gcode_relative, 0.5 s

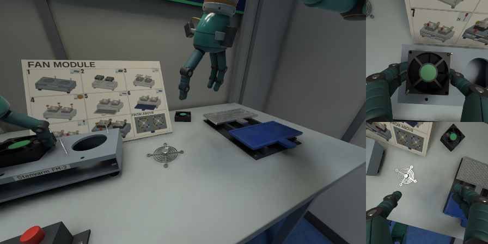R 366 -332 194, 25 -7 -96, -5 -100 7, 103, tips 0 -61 146, 12 60 146, -12 60 146. L 571 25 93, 34 -14 -93, -39 -92 0, 74, tips 0 48 145, 12 -43 147, -12 -43 147. Base. Head -46 25. Camera 171 -66 250, 63 -65 -42, -72 -70 0

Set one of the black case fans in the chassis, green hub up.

T1 G91 G1 X42.2 Y-61.4 Z21.5 A1.0 B-1.7 C-7.7 S104.3
T2 G91 G1 X-0.3 Y0.1 Z7.0 A0.0 B0.0 C0.0 S80.4
T2 M100 (thumb) 0.0 27.9 2.8
T2 M100 (index) 0.0 -23.3 2.9
T2 M100 (middle) 0.0 -23.6 2.8
